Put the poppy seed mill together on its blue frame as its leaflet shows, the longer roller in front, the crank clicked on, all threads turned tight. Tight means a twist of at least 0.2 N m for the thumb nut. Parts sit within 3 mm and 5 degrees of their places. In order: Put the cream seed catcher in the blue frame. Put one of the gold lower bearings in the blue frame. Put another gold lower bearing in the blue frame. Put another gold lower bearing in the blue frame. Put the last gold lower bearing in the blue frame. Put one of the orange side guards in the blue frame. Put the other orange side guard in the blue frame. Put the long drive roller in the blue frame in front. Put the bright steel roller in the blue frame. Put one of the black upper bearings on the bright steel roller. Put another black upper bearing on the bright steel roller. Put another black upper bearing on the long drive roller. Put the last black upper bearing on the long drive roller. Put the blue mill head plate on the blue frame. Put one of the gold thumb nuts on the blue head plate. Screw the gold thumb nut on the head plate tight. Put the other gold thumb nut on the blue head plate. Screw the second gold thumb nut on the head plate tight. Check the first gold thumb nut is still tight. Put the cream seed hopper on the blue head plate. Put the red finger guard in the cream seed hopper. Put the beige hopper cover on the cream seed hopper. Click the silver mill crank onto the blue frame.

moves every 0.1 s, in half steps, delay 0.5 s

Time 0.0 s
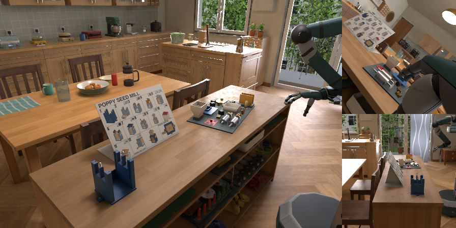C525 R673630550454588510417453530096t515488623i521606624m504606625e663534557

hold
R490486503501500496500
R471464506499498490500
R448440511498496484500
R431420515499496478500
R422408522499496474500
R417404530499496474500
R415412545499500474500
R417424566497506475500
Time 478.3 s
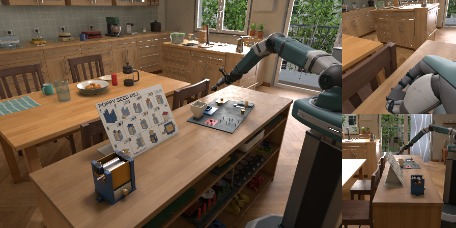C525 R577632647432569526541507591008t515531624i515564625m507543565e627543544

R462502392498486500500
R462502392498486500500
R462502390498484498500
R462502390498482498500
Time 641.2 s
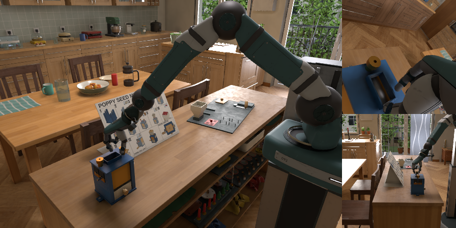C525 R450625439500600499404501527014t517527624i515569625m507544574e539510418

R517502522502500498500i499495500
R519502523502502498500i499492499
R511502522502502498500i500490499
R503500521502500498500i501489499
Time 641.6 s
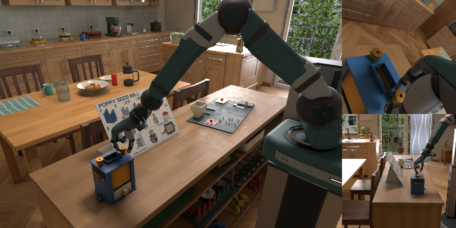C525 R457625440500600501404500527017t516526624i516571625m507544574e542507419

R498500512i501492499
Ri501500500
Ri500503500
Ri500504500
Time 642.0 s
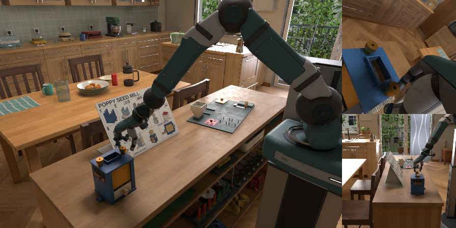C525 R459625445501600503404500527019t516525624i514575626m507544574e543507421

R496500501
R478500499
R463500493498500500500
R465502487498500500500
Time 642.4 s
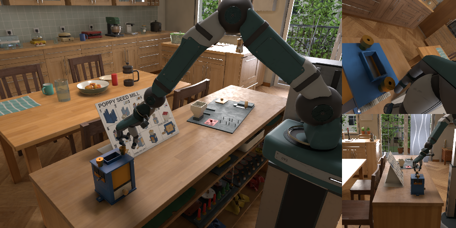C525 R459625447501600504404500527014t516525624i515565625m507544574e543507422

R478500485498500502500
R486498482498500502500t501501500
R486500480498500502500t504504500
R484500480498500502500t505506499
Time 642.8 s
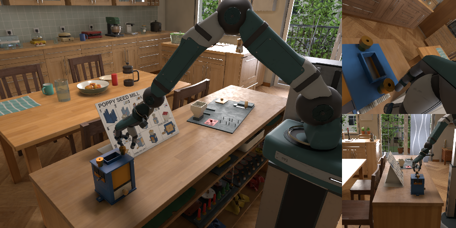C525 R457625447501600504404500527016t516525624i515568625m507544574e542508422

R484500480498500502500t506509499
R489500478498500502500t506512498
R501500480498500502500t503511498
R525500491t500504499
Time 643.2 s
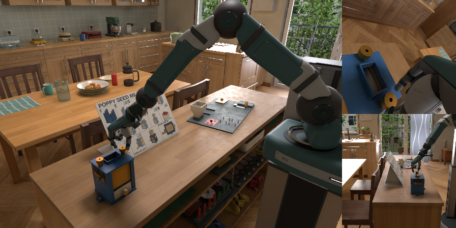C525 R452625445501600502404501527021t511520625i515568625m507544574e540510421

R542498501t498498501
R535500511502500500500
R520500515502500498500t498497501
R512500518502500498500
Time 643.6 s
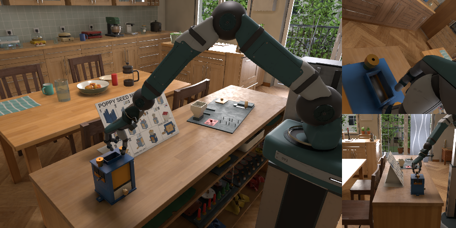C525 R450625440500600500404500527017t517524624i515568625m507544574e539511419

R513502522502500498500
R517502522502500498500i499495500
R519502523502502498500i499492500
R513502522502502498500i500490499
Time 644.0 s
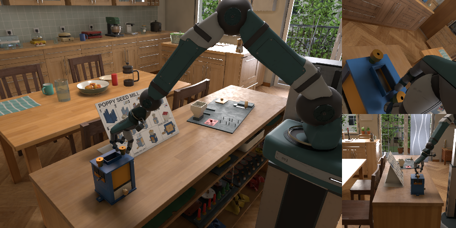C525 R456625440500600501404500527015t516526624i516569625m507544574e542508419

R499500520502500498500i501489499
R477500509i501493499
R460500499498500500500i501500500
R465500491i500503500
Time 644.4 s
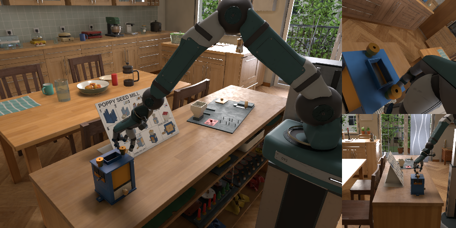C525 R458625443500600503404500527020t515525625i515576626m507544574e543507420

R478498485498500502500i500504500
R486498482498500502500
R486500480498500502500t504504499
R484500480498500502500
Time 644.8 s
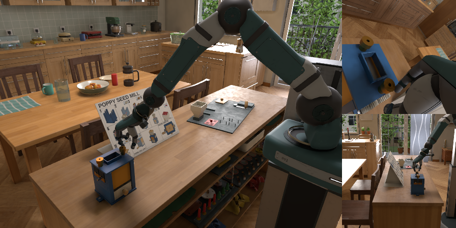C525 R458625447501600504404500527015t515525625i515565625m507544574e542508422

R484500480498500502500t506510499
R489500478498500502500t506512499
R501498480498500502500t504512498
R525498491t501505499
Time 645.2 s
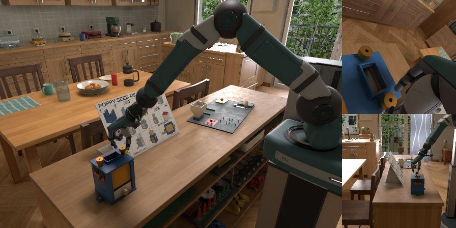C525 R452625445501600502404501527021t511520625i515568625m507544574e540510421

R542498501t498498500
R535500511502500498500t497496501
R520502515502500498500
R512502518
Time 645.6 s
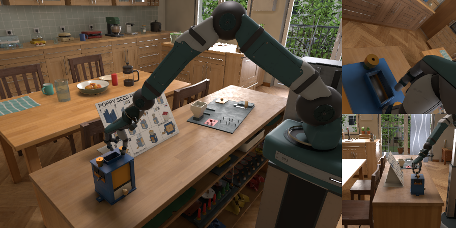C525 R450626440500600500404500527018t517524624i515569625m507544574e539511419

R514502520502500498500i499497500
R517502522502500498500
R519502523502500498500i499492499
R511502524502500498500i500489499
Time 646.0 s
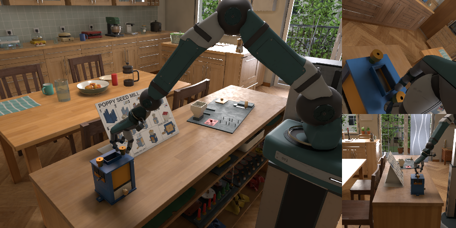C525 R456625440500600501404500527015t516527624i516569625m507544574e542507419

R499500520502500498500i501489498
R477500509500500500500
R460500499i500501500
R465500491498500500500i500504501
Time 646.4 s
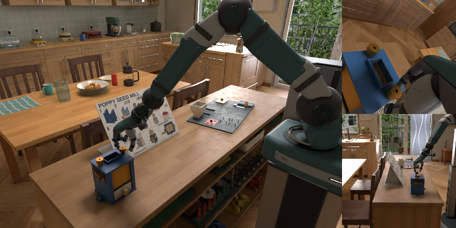C525 R458625443500600503404500527020t515525624i515576626m507544574e543507420

R480498485498500502500
R486498480498500502500
R486500480498500502500t504504500
R484502480498500502500t505506499
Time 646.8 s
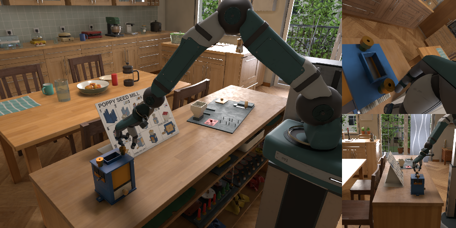C525 R458625447501600504404500527014t515525624i515565624m507544574e542508422

R483500480496500501500t506509499
R489498478t506512499
R501498480498500502500t503512499
R526500489t500505499
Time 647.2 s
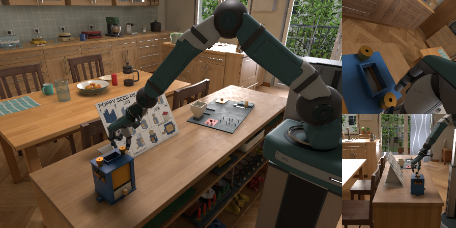C525 R452625445501600502404500527021t512520625i515568625m507544574e540510421

R542500501502500500500t498498500
R535500511
R520500515502500498500t498496501
R512500518
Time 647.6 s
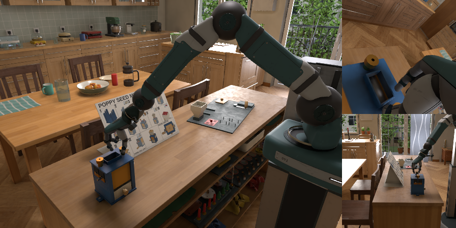C525 R450625440501600500404501527017t517524624i515569625m507544574e539511419

R513500522502502498500
R519500527502502498500i499496499
R520502529i499493499
R513502526502500498500i500489498
